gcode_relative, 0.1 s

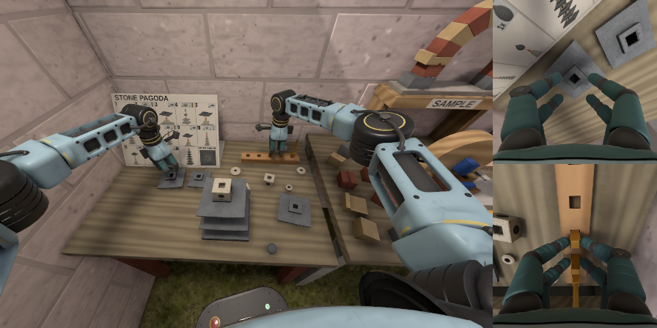R 619 -265 766, 0 0 -100, 96 -27 0, 14, tips 18 -14 132, 19 15 131, -19 15 131, -19 -15 131. L 606 178 777, 0 0 -100, -80 -60 0, 36, tips 19 26 131, 19 -26 131, -19 -26 131, -19 26 131. Base. Camera 132 -19 1251, 66 -16 -74, -23 -97 0

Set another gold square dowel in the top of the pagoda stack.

T1 G91 G1 X0.0 Y0.0 Z0.0 A0.0 B0.0 C0.0 S0.0
T1 M100 (thumb) 0.0 0.4 -1.0
T1 M100 (index) 0.0 -0.6 -1.0
T1 M100 (middle) 0.0 -0.7 -1.0
T1 M100 (ring) 0.0 1.0 -1.0
T2 G91 G1 X0.0 Y0.0 Z0.0 A0.0 B0.0 C0.0 S36.3
